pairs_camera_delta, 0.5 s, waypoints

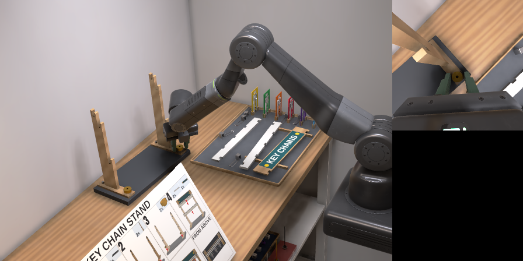R -56 55 2002, -4 62 78, 95 -22 23, 33. Base. Camera 1107, -8 -86 -51

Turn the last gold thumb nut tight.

position x=+2 y=-1 z=+1 rotation rx=-3.6 ry=-39.7 rz=-23.2 | base forward=+0 left=+0 turn_left=+0.0
